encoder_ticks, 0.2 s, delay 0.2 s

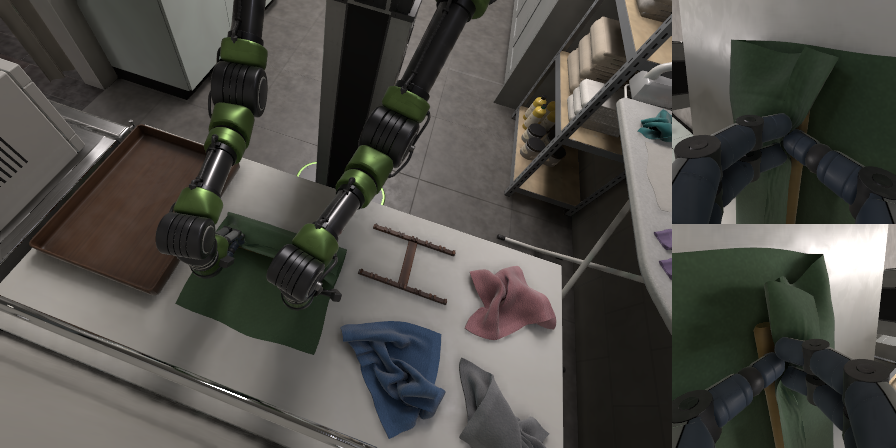R joints -11 42 50 0 -94 -169, 597 -102 896, -67 -1 -74, -74 0 67, 0, tips 0 -8 144, 12 3 145, -12 4 146. L joints -12 41 52 0 -94 -168, 593 97 895, -66 0 -75, 75 0 -66, 0, tips 0 9 143, 12 -4 145, -12 -4 145. Torso joints 649. Base. Camera 864 177 1628, -48 -8 -87, -32 94 9
1921,2524,2620,2050,981,122,0,0,-8,144,12,3,145,-12,4,146,1916,2511,2643,2050,975,133,0,0,9,143,12,-4,145,-12,-4,145,649,0,0,2048

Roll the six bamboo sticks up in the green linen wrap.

1921,2523,2620,2049,981,123,22,0,-20,145,12,19,146,-12,18,147,1916,2511,2643,2050,975,133,22,0,20,145,12,-19,146,-12,-19,147,649,0,0,2048
